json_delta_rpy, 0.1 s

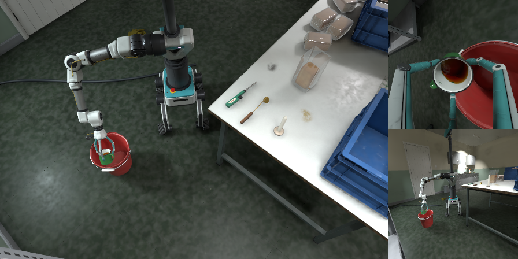R 541 -552 342, 59 0 -81, -81 0 -59, 73, tips 0 -43 199, 37 21 199, -38 20 199. Base. Camera 1373 3 2085, -48 3 -87, 11 99 -2

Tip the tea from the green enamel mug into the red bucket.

{"arm": {"position": {"x": 0.3, "y": -0.1, "z": 2.4}, "rotation": {"roll": 0.1, "pitch": -2.9, "yaw": 0.0}, "grip": 0.34}}
